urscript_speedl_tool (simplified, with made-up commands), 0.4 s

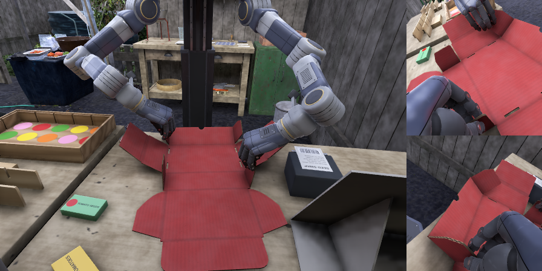R -127 380 694, 4 97 23, 100 -6 6, 0, tips 16 42 124, 22 54 125, 1 53 124, -12 48 122, -27 50 109. L 145 382 544, -5 97 24, 100 5 -3, 0, tips 16 -42 124, 21 -54 125, 4 -53 125, -12 -52 122, -28 -50 109. Base. Camera 445, 1 49 87, 100 -2 0

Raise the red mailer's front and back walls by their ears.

right: speedl(in_tool([-0.068, 0.017, 0.017, 0.00, -0.06, -0.01]), a=5)
right: rq_move(255)
right: set_thumb([-0.002, -0.001, 0.003])
right: set_index([0.000, 0.000, 0.000])
right: set_middle([0.002, -0.003, -0.001])
right: set_ring([0.000, 0.000, 0.000])
right: set_little([0.000, 0.000, 0.000])
left: speedl(in_tool([0.000, 0.000, 0.000, 0.00, 0.00, 0.00]), a=5)
left: rq_move(255)
left: set_thumb([0.000, 0.000, 0.000])
left: set_index([0.000, -0.007, 0.007])
left: set_middle([0.000, 0.000, 0.000])
left: set_ring([0.000, 0.000, 0.000])
left: set_little([0.000, 0.000, 0.000])
set_base([0.000, 0.000, 0.000])
